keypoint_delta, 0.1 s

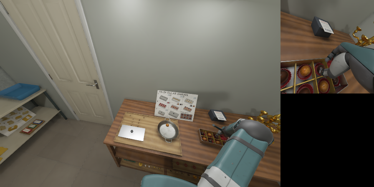R 707 819 433, -5 99 10, 86 0 51, 17, tips 15 24 124, 15 69 125, 7 44 70. Base. Camera 890, 0 63 78, 100 0 0

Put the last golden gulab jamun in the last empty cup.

R464467508506500502497499500t500500500i500500500m500500501 B500500500
